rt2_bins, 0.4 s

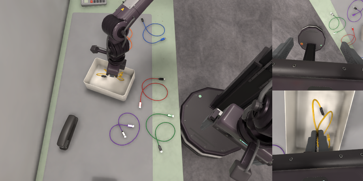R 430 -543 85, 14 -13 -98, -85 -53 -5, 4. L 507 -69 448, 0 0 -100, 0 -100 0, 110. Camera 707 -175 945, -30 -25 -92, -64 76 0

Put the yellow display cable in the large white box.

0 148 142 92 128 128 128 203 129 128 128 128 128 128 0
